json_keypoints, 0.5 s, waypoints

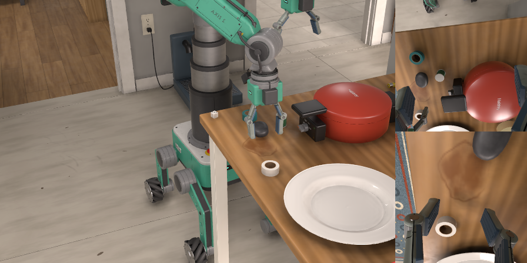R 643 -160 63, 10 -2 -100, 21 98 0, 58. L 473 36 208, 0 0 -100, 0 100 0, 116. Camera 1589 -755 750, -78 34 -52, 43 90 -5
{"right": {"points": [631.6, -157.5, 182.9, 634.8, -197.7, 63.4, 651.3, -121.7, 63.6]}, "left": {"points": [473.1, 35.8, 328.2, 472.9, 104.0, 208.4, 472.9, -32.0, 208.1]}}

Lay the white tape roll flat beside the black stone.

{"right": {"points": [695.6, -190.6, 181.2, 714.5, -231.1, 63.2, 719.9, -153.5, 63.1]}, "left": {"points": [472.6, 35.7, 328.5, 472.5, 103.9, 208.6, 472.5, -32.1, 208.4]}}
